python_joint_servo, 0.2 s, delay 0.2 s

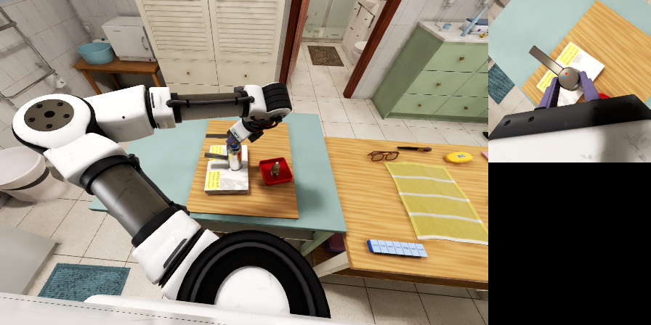R joints -63 107 85 131 -77 -101 58, 665 75 204, 32 46 -83, 82 -57 -1, 39. Torso joints 639. Camera 245 7 623, 61 6 -79, 9 -100 0
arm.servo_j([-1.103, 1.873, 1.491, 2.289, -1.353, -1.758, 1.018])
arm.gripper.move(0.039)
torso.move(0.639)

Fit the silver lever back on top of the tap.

arm.servo_j([-1.101, 1.869, 1.500, 2.291, -1.343, -1.756, 1.015])
arm.gripper.move(0.000)
